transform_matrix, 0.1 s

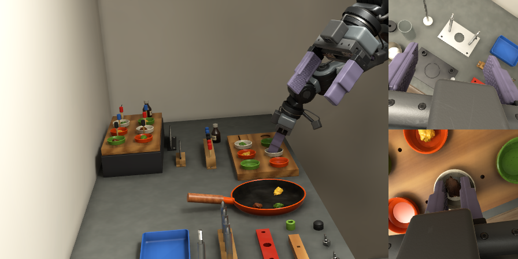R 331 -367 44, 40 -16 -90, -38 -93 0, 22. L 462 383 420, 67 22 -71, 31 -95 0, 94. Base. Camera 792 1320 673, -12 -95 -30, -99 15 -7
right matrix: 0.835 -0.380 0.398 0.331 -0.342 -0.925 -0.164 -0.367 0.430 0.000 -0.903 0.044; gripper: 0.022
left matrix: 0.672 0.306 0.674 0.462 0.216 -0.952 0.217 0.383 0.708 -0.001 -0.706 0.420; gripper: 0.094
base: 0.000 0.000 0.000

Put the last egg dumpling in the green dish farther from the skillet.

right matrix: 0.835 -0.380 0.398 0.331 -0.342 -0.925 -0.164 -0.367 0.430 0.000 -0.903 0.046
